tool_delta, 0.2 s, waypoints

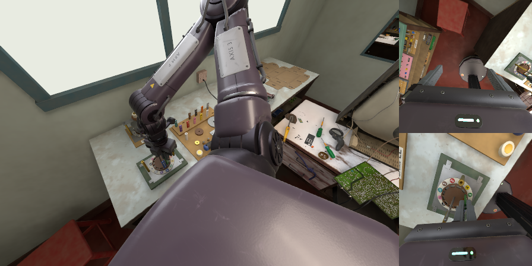R -147 515 291, 0 100 0, 94 0 -35, 5. L -473 277 -42, 0 100 0, 45 0 89, 110. Base. Head -63 50. Camera 613, 0 77 64, 100 0 0

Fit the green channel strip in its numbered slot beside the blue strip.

R500500502500500500495 L501500500500500500500 B501500501 E505498
